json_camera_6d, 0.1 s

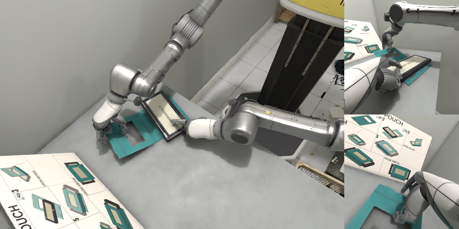R -209 83 768, 11 72 69, -83 44 -33, 38, tips 12 13 134, 16 89 136, 7 47 80, -11 43 71. L 72 36 822, -16 1 99, 99 -7 16, 0, tips 27 -85 102, 31 -120 131, 6 -44 69, -11 -41 64. Base. Camera 725, -10 -53 -84
{"right": {"position": [-0.209, 0.083, 0.768], "rotation": [0.540, 0.539, -0.646, -0.835, 0.442, -0.329], "gripper": 0.038, "thumb": [0.012, 0.013, 0.134], "index": [0.016, 0.089, 0.136], "middle": [0.007, 0.047, 0.080], "ring": [-0.011, 0.043, 0.071]}, "left": {"position": [0.072, 0.036, 0.822], "rotation": [-0.067, -0.998, -0.004, 0.985, -0.067, 0.157], "gripper": 0.000, "thumb": [0.027, -0.085, 0.102], "index": [0.031, -0.120, 0.131], "middle": [0.006, -0.044, 0.069], "ring": [-0.011, -0.041, 0.064]}, "base": [0.000, 0.000, 0.000]}

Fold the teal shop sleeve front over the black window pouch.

{"right": {"position": [-0.210, 0.085, 0.769], "rotation": [0.537, 0.543, -0.645, -0.835, 0.454, -0.313], "gripper": 0.038, "thumb": [0.012, 0.014, 0.134], "index": [0.016, 0.088, 0.135], "middle": [0.007, 0.046, 0.080], "ring": [-0.011, 0.043, 0.071]}, "left": {"position": [0.077, 0.043, 0.832], "rotation": [-0.101, -0.995, 0.004, 0.989, -0.100, 0.110], "gripper": 0.000, "thumb": [0.028, -0.086, 0.102], "index": [0.021, -0.093, 0.136], "middle": [0.006, -0.044, 0.069], "ring": [-0.011, -0.040, 0.064]}, "base": [0.000, 0.000, 0.000]}
